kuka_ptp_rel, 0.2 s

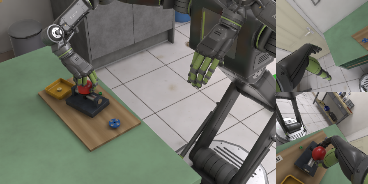R joints 101 48 -113 69 -41 82 82, 497 -277 926, 1 -1 -100, -35 94 -1, 51, tips 15 10 124, 23 77 126, 6 76 125, -10 43 56, -22 42 51. L joints 125 54 -77 122 95 -100 68, 378 189 1184, 0 0 -100, -100 0 0, 96, tips 15 12 123, 21 -106 124, 4 -106 125, -13 -107 122, -28 -104 102. Torso joints 383. Base. Camera 1082 761 1847, -48 -60 -63, -76 65 -3

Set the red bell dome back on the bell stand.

R: PTP_REL {A1 2.80, A2 6.54, A3 -2.04, A4 9.76, A5 -2.74, A6 -14.56, A7 19.00}
R: GRIP(36.2)
L: PTP_REL {A1 -0.05, A2 -0.01, A3 -0.03, A4 -0.06, A5 -0.05, A6 0.03, A7 -0.06}
